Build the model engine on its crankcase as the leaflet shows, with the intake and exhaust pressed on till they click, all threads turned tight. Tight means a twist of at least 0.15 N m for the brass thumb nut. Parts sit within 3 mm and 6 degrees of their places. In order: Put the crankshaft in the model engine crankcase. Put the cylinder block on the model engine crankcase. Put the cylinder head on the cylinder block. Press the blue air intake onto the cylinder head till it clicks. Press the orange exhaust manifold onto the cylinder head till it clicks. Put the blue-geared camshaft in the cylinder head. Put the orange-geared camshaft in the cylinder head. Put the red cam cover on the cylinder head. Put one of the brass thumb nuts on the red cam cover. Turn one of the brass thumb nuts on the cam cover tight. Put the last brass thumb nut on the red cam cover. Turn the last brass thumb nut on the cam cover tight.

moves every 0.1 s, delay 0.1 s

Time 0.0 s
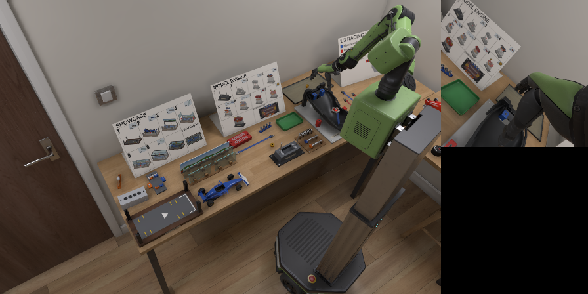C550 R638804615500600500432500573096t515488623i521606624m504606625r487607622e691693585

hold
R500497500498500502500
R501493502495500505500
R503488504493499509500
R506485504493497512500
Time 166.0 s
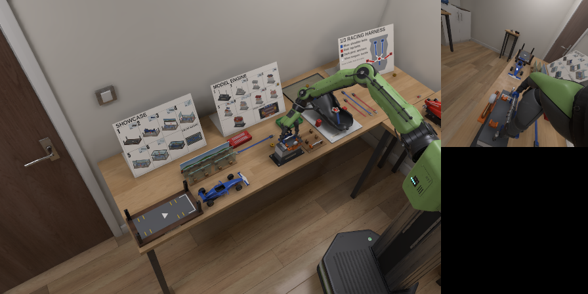C550 R589827539506598479414495449058t515498625i515597626m506544563r490543556e661738548

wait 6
R500499500
hold
R500499500
hold
Rt502520501
R500500500
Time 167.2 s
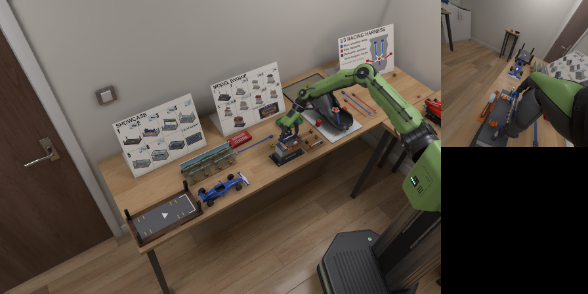C550 R589826539506598479414495449058t515498625i515597626m506544563r490543556e661738548

R500501500501499501500
R500503499503498502500
R500504499
R500504499502500501500
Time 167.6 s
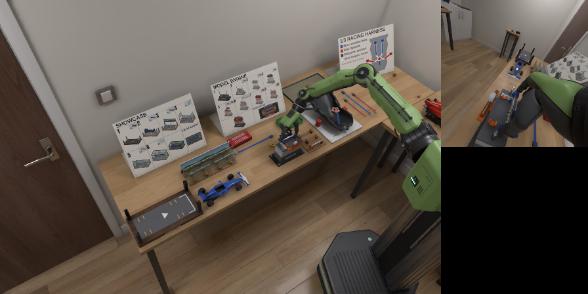C550 R589827539505598481415495448058t516498625i515597626m506544563r490543556e661738548

R500503499
R500503500501500501500
R500503500t500520501
R500503499501500500500
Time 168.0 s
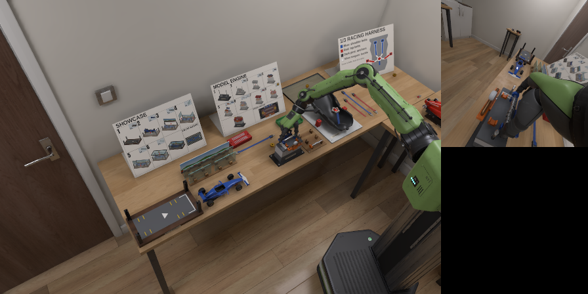C550 R589829539504599484415495448058t516498625i515597626m506544563r490543556e661739548

R500502499501500501500
R501502500502500501500
R501502500
R501502499501500501500
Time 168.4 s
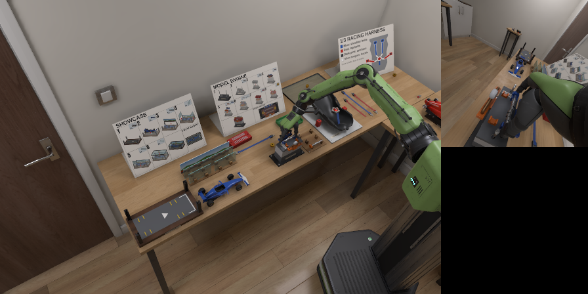C550 R589830539503599485415495447058t516498625i515597626m506544563r490543556e661739548

hold
hold
Rt500515501i501486502
Rt500505501i500495501
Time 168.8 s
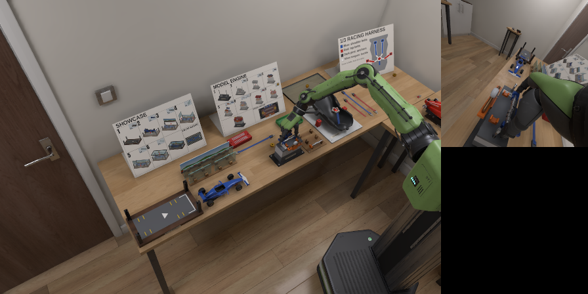C550 R589830539502599486415494447058t516498625i515597626m506544563r490543556e662739549

Rt500499500i500501500
Rt500498500i500502499
Rt500498500i500502499
hold
